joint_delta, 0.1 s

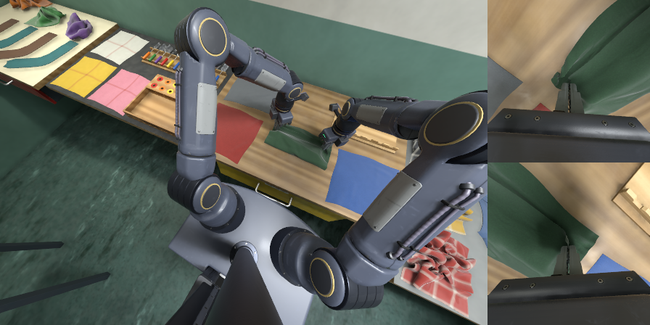R joints -25 47 -16 92 -11 47 -25, 499 -99 842, 0 0 -100, 72 -69 0, 2. L joints 1 45 17 95 -41 54 -4, 494 125 841, 0 1 -100, -70 -72 0, 2. Torso joints 473. Base. Head 30 66. Camera 25 30 1463, 35 20 -92, 50 -87 0

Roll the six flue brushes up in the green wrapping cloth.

R501503500500500496500501 L501502498502498496502501 B500500500
